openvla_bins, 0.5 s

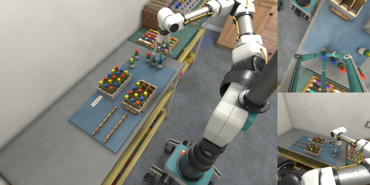R 145 -218 1100, 1 59 80, -83 -44 33, 12, tips 0 -13 198, 11 6 198, -10 5 199. Base. Camera 1666, 0 -60 -80

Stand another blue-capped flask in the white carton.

92 164 61 128 128 128 0 128 126 128 130 129 128 127 129 129 128 128 128
